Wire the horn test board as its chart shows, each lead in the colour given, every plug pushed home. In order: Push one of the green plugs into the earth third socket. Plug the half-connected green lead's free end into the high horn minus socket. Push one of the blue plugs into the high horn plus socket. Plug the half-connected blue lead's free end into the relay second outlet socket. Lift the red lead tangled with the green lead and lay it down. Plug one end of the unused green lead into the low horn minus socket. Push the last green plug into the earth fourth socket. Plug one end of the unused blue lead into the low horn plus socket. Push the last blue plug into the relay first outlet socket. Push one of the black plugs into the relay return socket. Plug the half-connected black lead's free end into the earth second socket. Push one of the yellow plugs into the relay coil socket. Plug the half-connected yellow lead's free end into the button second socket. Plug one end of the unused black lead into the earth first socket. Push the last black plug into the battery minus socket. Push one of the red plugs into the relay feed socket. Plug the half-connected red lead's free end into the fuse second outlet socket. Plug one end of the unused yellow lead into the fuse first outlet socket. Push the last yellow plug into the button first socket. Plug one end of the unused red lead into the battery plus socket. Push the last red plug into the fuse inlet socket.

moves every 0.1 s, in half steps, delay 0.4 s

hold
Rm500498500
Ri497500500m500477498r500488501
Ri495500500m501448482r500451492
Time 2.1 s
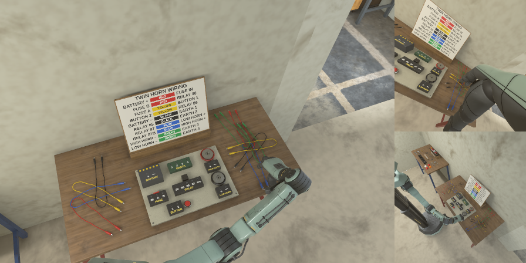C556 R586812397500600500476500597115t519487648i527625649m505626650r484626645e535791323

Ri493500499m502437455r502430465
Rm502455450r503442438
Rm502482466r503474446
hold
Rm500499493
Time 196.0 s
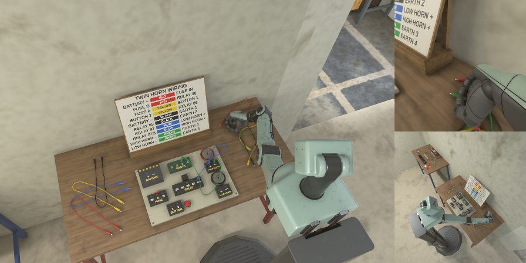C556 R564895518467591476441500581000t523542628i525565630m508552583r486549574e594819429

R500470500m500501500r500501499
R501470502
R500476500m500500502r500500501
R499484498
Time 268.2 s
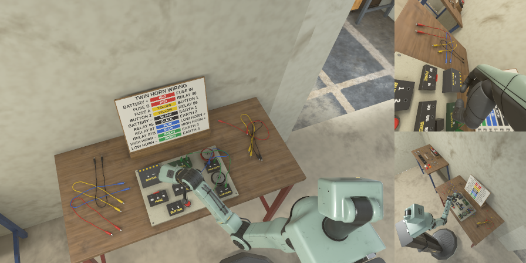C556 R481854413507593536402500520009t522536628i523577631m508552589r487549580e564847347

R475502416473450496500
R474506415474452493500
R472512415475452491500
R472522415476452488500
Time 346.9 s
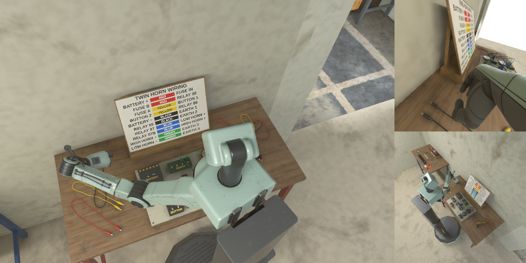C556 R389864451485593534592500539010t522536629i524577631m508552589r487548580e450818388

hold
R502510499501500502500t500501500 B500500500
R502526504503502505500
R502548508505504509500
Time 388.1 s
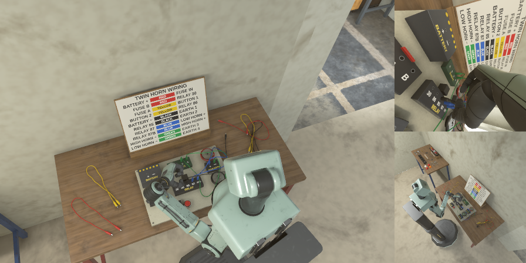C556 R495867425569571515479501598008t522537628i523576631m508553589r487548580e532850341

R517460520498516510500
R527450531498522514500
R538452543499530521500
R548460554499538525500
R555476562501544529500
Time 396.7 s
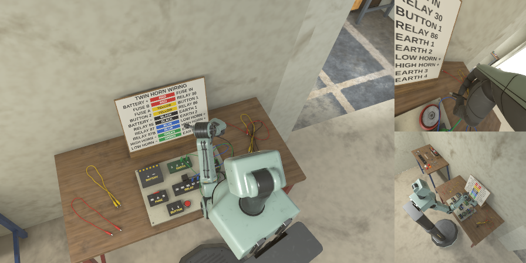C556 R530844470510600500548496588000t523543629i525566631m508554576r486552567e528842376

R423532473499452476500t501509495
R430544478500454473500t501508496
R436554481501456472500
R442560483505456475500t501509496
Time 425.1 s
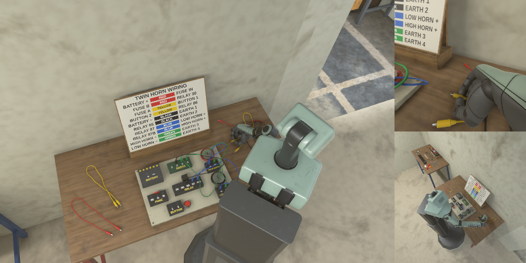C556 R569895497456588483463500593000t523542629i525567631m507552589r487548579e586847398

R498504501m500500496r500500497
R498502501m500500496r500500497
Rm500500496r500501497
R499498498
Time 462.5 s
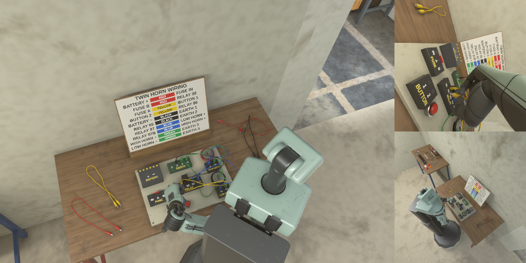C556 R493867400545580540443492582000t523543628i525565631m508554576r487552567e568850352

R500512500t500504498i501495497m500500499
R500506500
hold
hold
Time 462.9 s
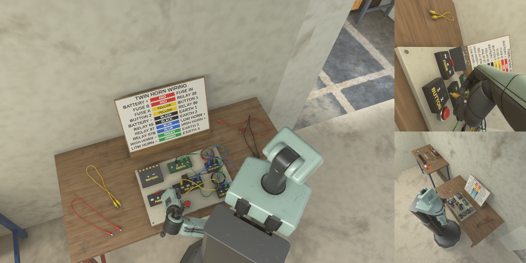C556 R491875398544581539441493581000t523543629i525565631m508554576r487552567e569850352

hold
R502506504508500489500
R505512509512500480500
R503512510509502486500
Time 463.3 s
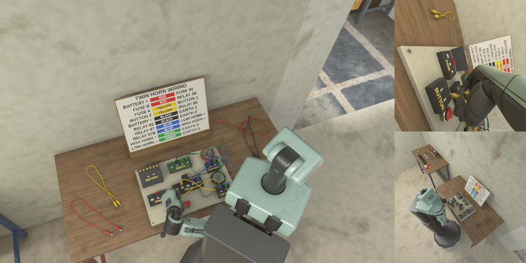C556 R491876399544581539441493581000t522542629i525565631m508554575r487552567e570850352

R502510508
R504506507
R505506504
R502504504
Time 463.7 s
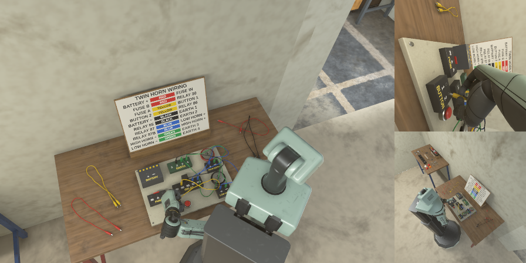C556 R492878400551574543441494580000t522542628i525565631m508554575r487552567e567850352

R501504502
hold
R500502500501498497500m500500501
R496500497503500494500t501506498i501494497
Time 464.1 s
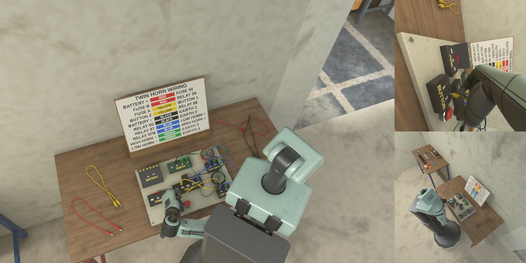C556 R492879401551574543441494581000t522542628i525565631m508554575r487552567e568850352

R492500493505500493500t501507497i501493496
R491500491507500492500t502508497i502492496
R491500491508500489500t502509496i502491495
R489500492508502489500i502490494
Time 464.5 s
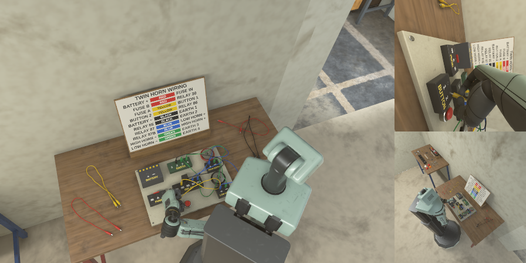C556 R492879401553572544441494580000t522542628i525565631m508554576r487552567e567850352

R489502492506502490500
R490504494504500491500
R493504495503500494500
R496504497503500496500
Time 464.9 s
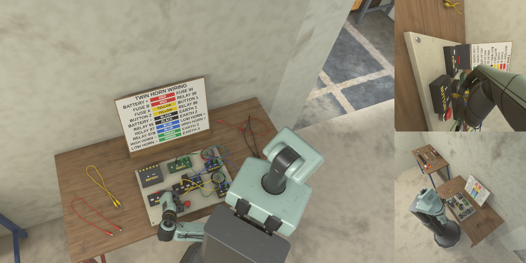C556 R491878400558566548441493580000t522543628i525565631m508554576r487552567e563850352

hold
R499502498
hold
hold
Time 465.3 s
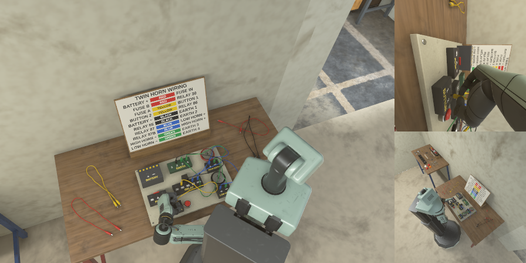C556 R489878399561561550441494580000t521543628i525565631m508554576r487552567e560850352

hold
hold
hold
hold
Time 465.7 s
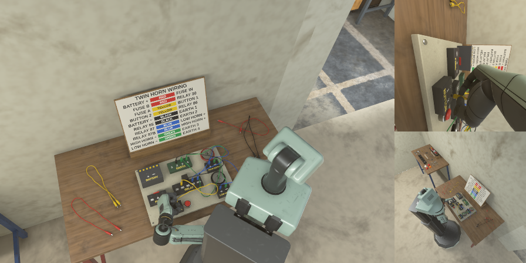C556 R489878399561561550441494580000t521542628i525565631m508554576r487552567e560850352

hold
hold
hold
Rt504515492i504485490m500500501r500499501
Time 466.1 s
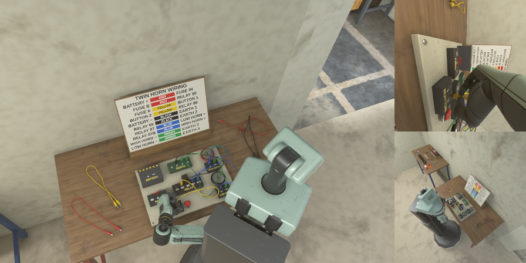C556 R489878399561561550441494580000t521542628i525565631m508554576r487552567e560850352

Rt505523487i505478484
hold
Rt505524486i505477483m500500499
Rr500501499
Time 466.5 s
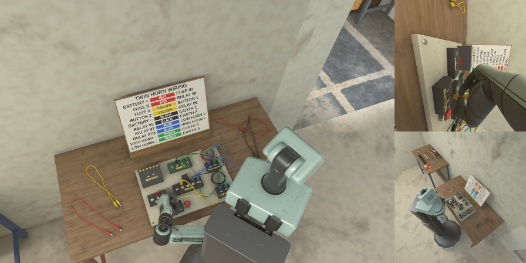C556 R489878399561561550441494580000t521543628i525565631m508554576r487552567e560850352

hold
hold
hold
hold
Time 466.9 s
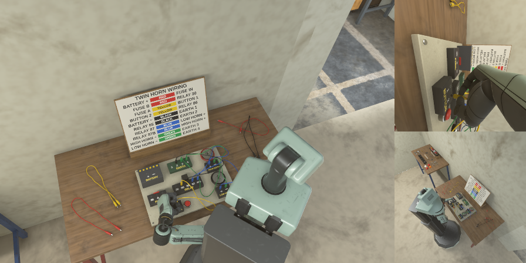C556 R489878399561561550441494580000t521543629i525565632m508554576r487551568e560850352

R500498500496500505500t505520489i505480486
R500492500492500511500t504517491i503482488
R502486499485498519500t504514493i503485490
R506486499480498526500t502510495i502489493m500501498r500500499
R506490499482500525500t502506497i501493495
R504494500487500518500t502507497i501492495m500500499
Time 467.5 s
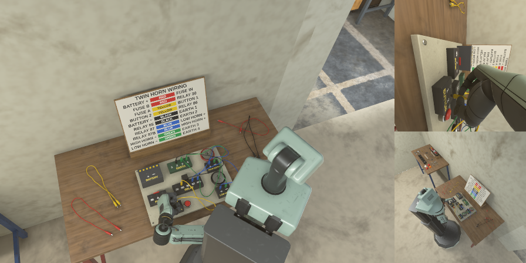C556 R489878399560564549441494580000t522543629i525565632m508554576r487552567e561850352

R502496499t501505498i501494497m500500501
Rr500500501
R500500500500500500500
R500500500
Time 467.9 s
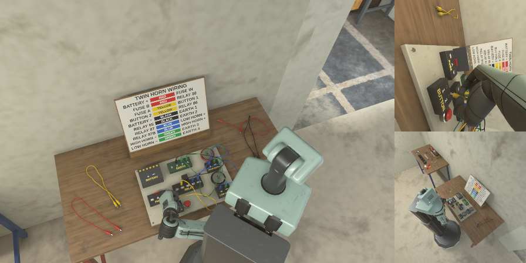C556 R490876398547579540441494581000t523543629i525565631m508555574r487552566e567850352

hold
R501502502
R506508508502500495500
R514512513504500491500
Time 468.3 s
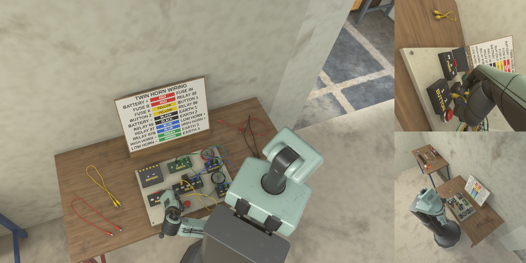C556 R490876398545580538441495581000t523542629i525565631m508555575r487552567e568850352

R512512514503500494500
R507508510
R503506505
R501506506
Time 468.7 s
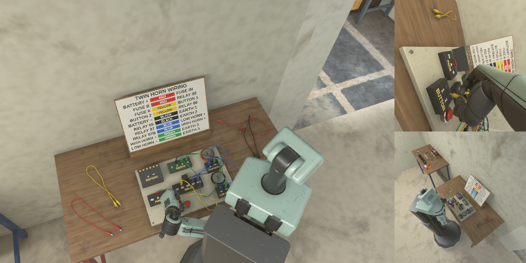C556 R491877399547579539441495581000t523542629i525565631m508555575r487552567e568850352

R500506504
R502504504
Rt502506497i501494496
R500502500502500499500t502507497i502493496
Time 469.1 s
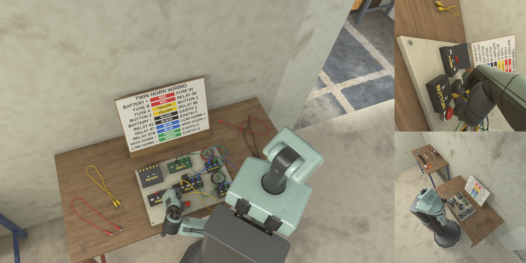C556 R492879401549578540441496581000t523542629i525565631m508555575r487552567e569850352

R495500496503500496500t502506497
R492500493503500496500t501507497
R491500491504500495500t502508497i501492495
R491500491504500495500t502509496i501491494
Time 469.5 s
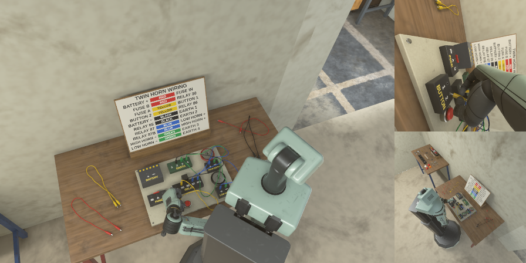C556 R493879402549578540441496581000t522542629i525565631m508555575r487552567e569850352

R491500491503500494500t502510496i501490494
R491502491503500494500t502511495
R489504492502500495500
R489504492503500496500t503510495
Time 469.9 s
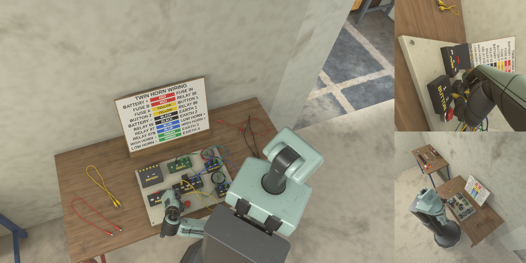C556 R491879400551575542441495580000t522542629i526565631m508555575r487552567e567850352

hold
hold
R499502498499500498500
hold
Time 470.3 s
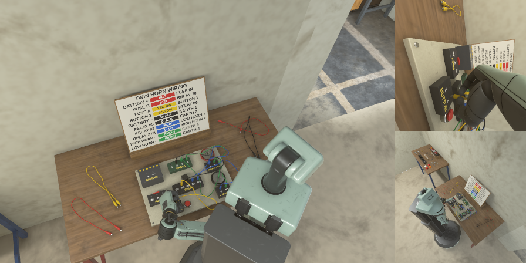C556 R490879399554572544441495580000t521543629i525565632m508555575r487552567e564850352

hold
hold
Rt503513494i503487492m500499501
Rt504520489i505481486m500499502r500499501
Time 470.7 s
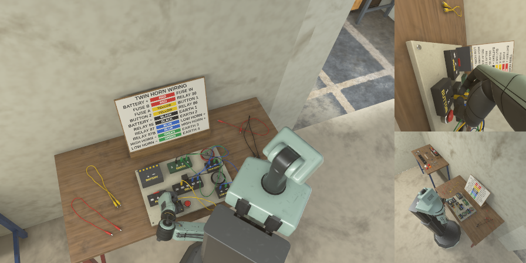C556 R489879398555571544441495580000t522542629i525565632m508555575r487552567e563850352

R501504497t504524486i505477483
R503504496m499500500
R502504499503500496500m500500499
R500506500503500494500r500501499
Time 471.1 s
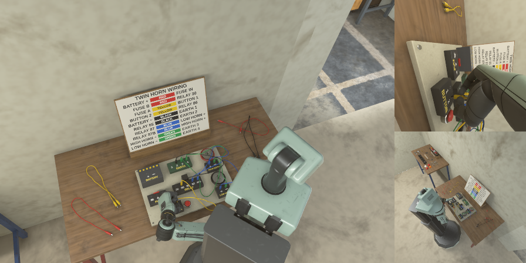C556 R489879398555571544441495580000t522542629i525565632m508554576r487552567e563850352

R502506499503500494500
R505506497502500495500
R504508500501500497500
R500508504
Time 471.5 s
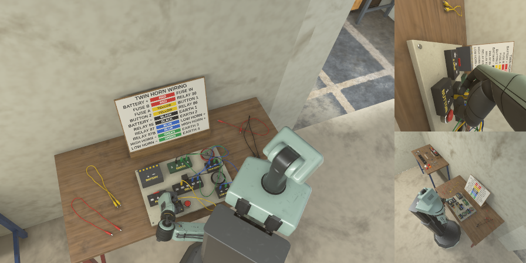C556 R489879399556569546441495580000t522543629i525566632m508554576r487551568e562850352

R503508501498500501500
R506508495496500505500
R502508499496500505500
R499508503496500505500
